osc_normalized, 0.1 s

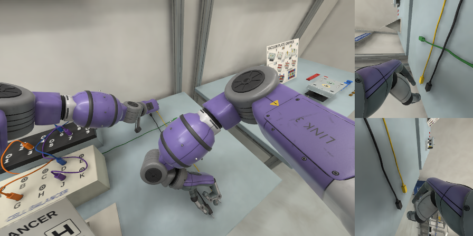R 216 -102 52, -66 -40 -64, 51 -86 0, 12, tips 15 27 124, 15 66 125, 6 44 74, -10 40 66. L 666 160 52, 67 37 -65, -49 87 0, 12, tips 15 -27 124, 15 -66 125, 7 -43 74, -10 -40 66. Base. Head 0 46. Camera 147 0 511, 70 0 -72, 0 -100 0

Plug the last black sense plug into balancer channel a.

[0.001, 0.001, -0.058, 0.000, 0.000, 0.000, 0.73, 0.000, 0.000, 0.000, 0.000, 0.000, 0.000, 0.000, 0.000, 0.000, 0.000, 0.000, 0.000, -0.001, 0.000, -0.060, 0.000, 0.000, 0.000, 0.73, 0.000, 0.000, 0.000, 0.000, 0.000, 0.000, 0.000, 0.000, 0.000, 0.000, 0.000, 0.000, 0.000, 0.000, 0.000, 0.000, 0.000]
